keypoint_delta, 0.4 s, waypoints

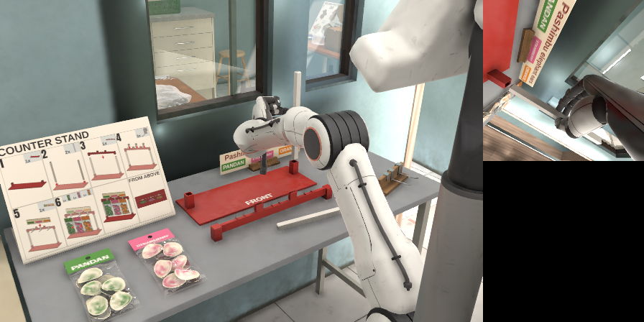R 160 507 1392, 82 4 57, -57 1 82, 10, tips 21 49 176, 33 81 178, 9 81 178, -15 61 80, -31 59 73. Base. Camera 722, 0 43 90, 100 1 0

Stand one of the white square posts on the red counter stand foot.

R499514502495501508507501491t502522493i498488496m498489495r500500500l501500501 B500500500
